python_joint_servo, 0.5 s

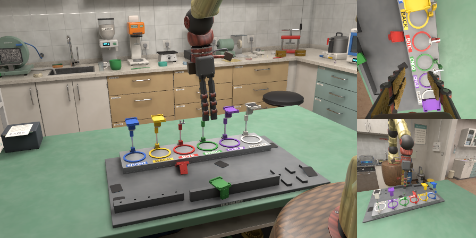R joints 7 30 21 79 -6 51 -75, 679 -107 174, -3 -8 -100, 95 -32 0, 54. Torso joints 357. Base. Camera -114 394 483, 84 -42 -34, -46 -89 -3
arm.servo_j([0.130, 0.526, 0.368, 1.377, -0.107, 0.886, -1.304])
arm.gripper.move(0.054)
torso.move(0.357)
base.move(0.000, 0.000, 0.000)

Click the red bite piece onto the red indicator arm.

arm.servo_j([0.113, 0.512, 0.404, 1.425, 0.050, 0.814, -2.007])
